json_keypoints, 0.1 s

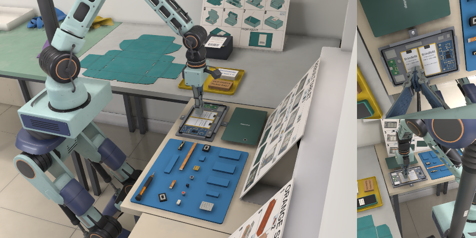R 438 203 819, 0 0 -100, 0 -100 0, 0. Base. Camera 889 -959 1642, -35 75 -57, 93 37 -8
{"arm": {"points": [437.6, 202.8, 939.2, 437.7, 212.9, 819.2, 437.7, 192.9, 819.2]}, "base": [0.0, 0.0, 0.000]}

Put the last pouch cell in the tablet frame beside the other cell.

{"arm": {"points": [434.0, 204.8, 932.1, 434.0, 214.8, 812.1, 434.1, 194.8, 812.2]}}
